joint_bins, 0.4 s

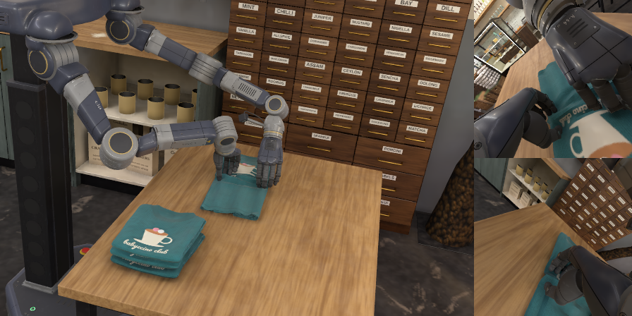R joints 14 53 -64 61 80 -72 -65, 500 33 815, 0 3 -100, -14 99 3, 24, tips 15 30 123, 21 68 125, 4 71 124, -13 66 122, -28 68 109. L joints 8 69 -72 26 103 -66 -77, 632 47 817, 0 -2 -100, -14 99 -2, 28, tips 15 -27 123, 21 -69 125, 4 -71 125, -12 -66 121, -28 -68 110. Torso joints 568. Base. Camera 897 -1462 1642, -20 87 -44, 96 27 9

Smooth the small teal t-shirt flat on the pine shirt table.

128 128 128 128 128 128 128 80 128 126 128 128 129 127 128 127 129 128 132 128 128 131 128 128 128 128 128 128 128 128 73 128 126 128 128 129 128 128 129 128 128 129 128 129 129 127 128 128 128 128
